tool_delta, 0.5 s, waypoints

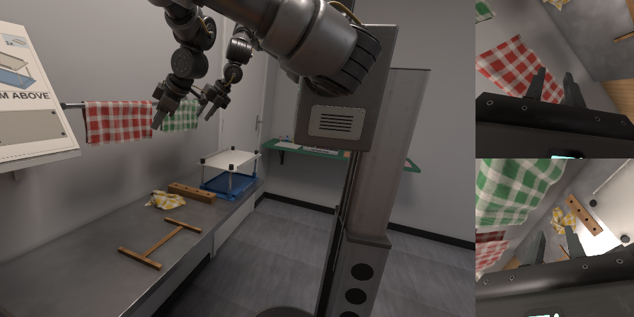R -137 106 975, -54 83 13, 74 40 54, 34. L -238 105 710, -54 78 32, 9 43 -90, 32. Base. Camera 487, 2 28 96, 100 -7 0

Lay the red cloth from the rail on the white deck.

R491428507526509533500 L443508504518488464503 B500500500
